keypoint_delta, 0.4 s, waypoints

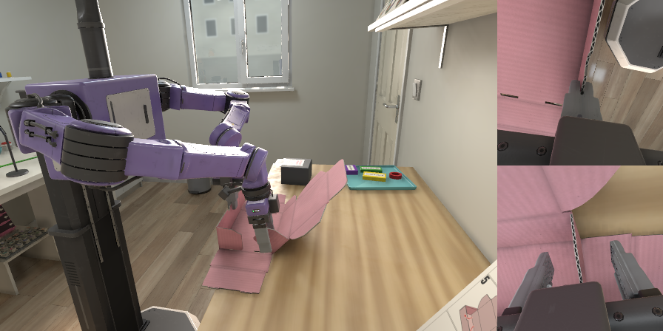R 26 432 673, 16 99 2, -17 5 -98, 70. L -70 423 855, 3 100 -1, -97 3 23, 3. Base. Camera 1305, -2 33 94, 100 5 0

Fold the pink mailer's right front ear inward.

R500500500494501466506498533 L500500500504500499495500501 B500500500
